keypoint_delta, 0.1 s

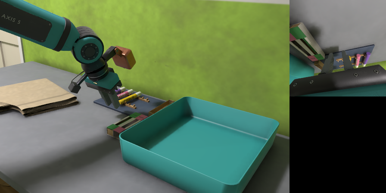R -97 362 838, 27 90 34, -79 1 62, 26. Camera 1197, 1 37 93, 100 -2 0

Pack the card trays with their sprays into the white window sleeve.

R501505569507492512507491512
